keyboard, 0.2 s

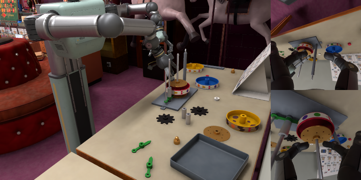R 183 470 1117, 49 87 -2, 14 -5 99, 34, tips 0 -27 129, 23 103 129, 0 25 131, -23 102 129. L 167 404 1364, 19 86 -47, 87 8 49, 41, tips 0 30 129, 23 -103 129, 0 -29 130, -23 -103 129. Base. Camera 1385, -3 43 90, 100 6 0

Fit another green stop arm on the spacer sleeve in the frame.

R> a33 r20 s6 e3 x1 L> x1
